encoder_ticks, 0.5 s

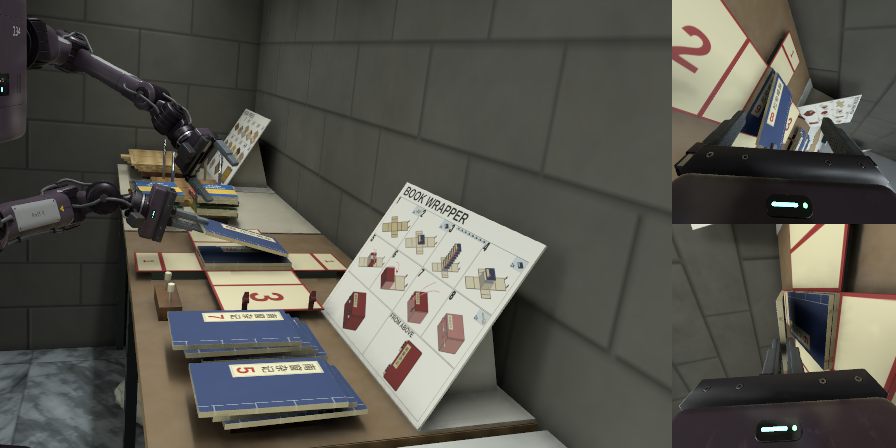R joints 19 5 -83 92 61 -32 -79, 480 135 104, 93 27 -26, -25 -7 -97, 7. L joints 100 96 -121 124 -18 -1 -15, 498 281 179, 68 -46 -57, 48 -32 82, 110. Torso joints 742. Base. Camera 650 -1186 457, 9 97 -24, 99 -6 11
2268,2106,1108,3092,2746,1680,1144,7,3187,3143,670,3454,1839,2042,1880,110,742,0,0,2048

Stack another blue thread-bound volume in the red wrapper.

2265,2102,1105,3062,2736,1700,1163,32,3187,3143,670,3454,1839,2041,1880,110,742,0,0,2048
